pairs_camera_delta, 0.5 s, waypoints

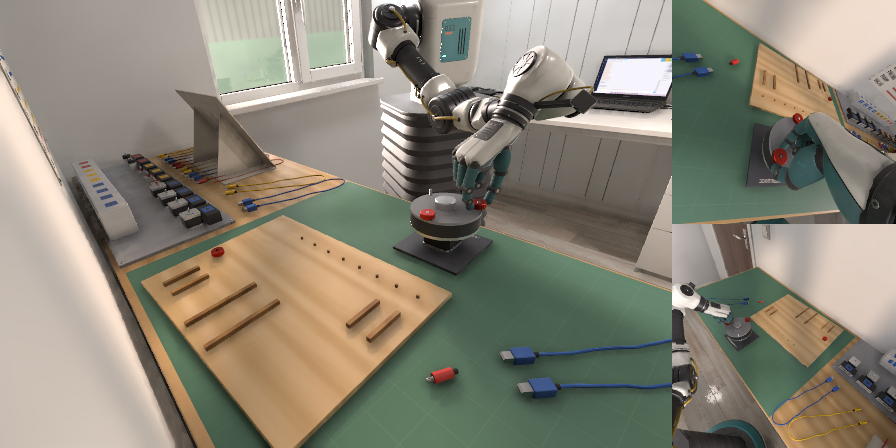R 258 -43 619, 9 87 48, -93 24 -27, 13, tips 15 27 124, 15 66 126, 6 43 74, -10 40 66, -22 39 59. Base. Camera 387, -9 -87 -48

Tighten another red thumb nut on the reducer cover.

position x=+0 y=-1 z=+0 rotation rx=+1.1 ry=+9.1 rz=+4.9 grip=-13 thumb thumb_x=+1 thumb_y=+19 thumb_z=-6 index index_x=+3 index_y=-23 index_z=-7 middle middle_x=+0 middle_y=+0 middle_z=-3 ring ring_x=+0 ring_y=+0 ring_z=-3 little little_x=+1 little_y=+1 little_z=-2 | base forward=+0 left=+0 turn_left=+0.0
